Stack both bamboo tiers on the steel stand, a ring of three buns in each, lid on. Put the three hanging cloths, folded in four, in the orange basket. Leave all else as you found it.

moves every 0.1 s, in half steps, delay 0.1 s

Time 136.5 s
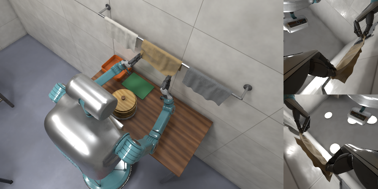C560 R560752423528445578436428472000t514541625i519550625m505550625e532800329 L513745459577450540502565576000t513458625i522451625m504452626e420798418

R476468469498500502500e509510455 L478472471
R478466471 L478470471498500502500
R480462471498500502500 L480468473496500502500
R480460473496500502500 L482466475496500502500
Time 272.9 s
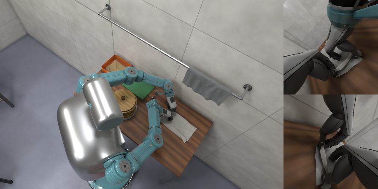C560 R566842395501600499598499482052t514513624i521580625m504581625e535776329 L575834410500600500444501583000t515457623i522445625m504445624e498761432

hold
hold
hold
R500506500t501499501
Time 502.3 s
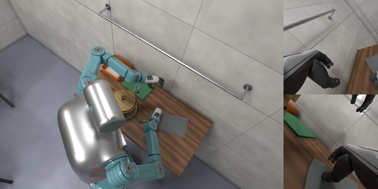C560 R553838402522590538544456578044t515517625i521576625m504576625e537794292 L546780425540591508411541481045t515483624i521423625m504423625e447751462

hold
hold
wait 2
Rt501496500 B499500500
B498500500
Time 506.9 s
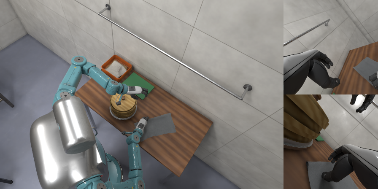C560 R519838376522590538544456578044t515518625i521576625m504576625e506794268 L512780399540591508411541481045t515483624i521423625m504423625e415751438

B461492500
B475495500
hold
hold
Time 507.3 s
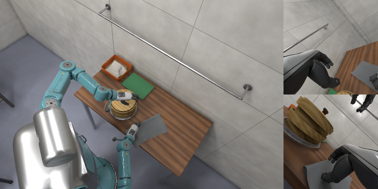C560 R511838370522590538544456578046t515516624i521576625m504576625e496795260 L503779393540591509411541481045t515483624i521423625m504423625e406751431

hold
Rt500498500
hold
Rt499498500
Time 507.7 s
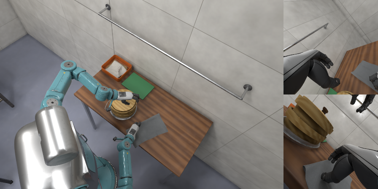C560 R512838370522590538544457578045t516516624i521576625m504576625e496794261 L505780394540591508411541481045t515483624i521423625m504423625e406751431

Rt499498500
Rt499499501
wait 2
R504502494500500500500t499499500
R505502488
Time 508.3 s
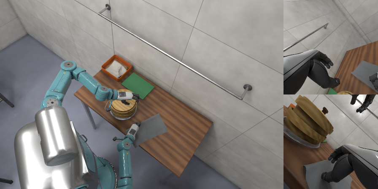C560 R512838370521590538544457578044t515517625i521576625m504576625e497794260 L505780394540591508411541481045t515483624i521423625m504423625e406751431

R509504481
R511504475
R510504471
R510504471
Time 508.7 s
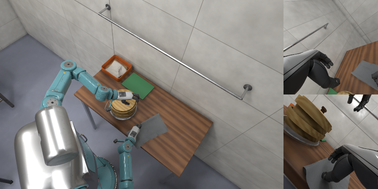C560 R514838365521590538544457578043t515518624i521576625m504576625e497794256 L505780394540591508411541481045t515483624i521423625m504423625e406751431

R510504471t499497500
R510502471
R508502473t499496500
R507502476t499496500
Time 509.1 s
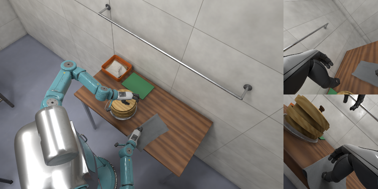C560 R516838359522590538545457578043t515518624i521576625m504576625e498794250 L505780394540591508411541481045t515483624i521423625m504423625e406751431

R505502482t499496500
R505504488
R502504494
hold
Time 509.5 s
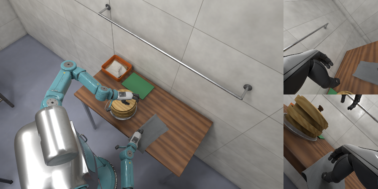C560 R516838357521590538544456578044t515518624i521576625m504576625e499794247 L505780394540591508411541481045t515483624i521423625m504423625e406751431

hold
R502494498t499495501 L503512488500500496500
R502486496i500501500m500501500 L506524474502500494500
R502476496e516486495 L508538459503498490500
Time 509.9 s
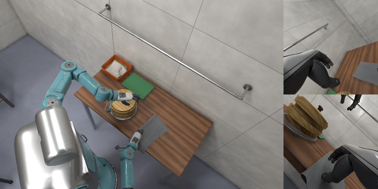C560 R516837356521590538545457578048t514514625i521576625m504577625e499793247 L505782391542590509412543481045t515483624i521423625m504423625e408753431

R504470496t501501500i500501500 L505548450503498486500
R502470492508502496500t501503499 L501552444503500482500
R501474484515504491500t501502499i500501500m500501500 L496552442505498480500t500501500
R500478474519506487500 L490552440507498478500
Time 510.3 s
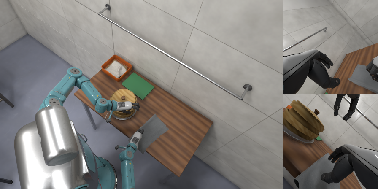C560 R517830354526586544544449574047t515515624i521578625m504578625e499793243 L506794379554583512419556481046t515484624i521423625m504423625e412766425

R500480466523506485500i500501500m500501500 L488552441507498476500i500499500m500499500
R497482456525506484500 L484552441507498476500e501566458
R497484452527506484500t500499500i500501500m500501500 L482552441507498476500
R497488450527506484500 L483548445507498476500
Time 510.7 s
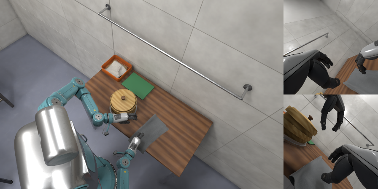C560 R517826346536575555541434563048t515515624i521578625m504578625e488798232 L504803368566573516429568483047t515484624i521422625m504422625e412781416

R495492452525508482500i500501500e423524457 L481548449507498476500
R495498458525508482500e428520468 L481546455507498476500
R496504464525506482500e443514479 L481544459507498476500
R494508468523506483500e471504484 L482540463507500476500
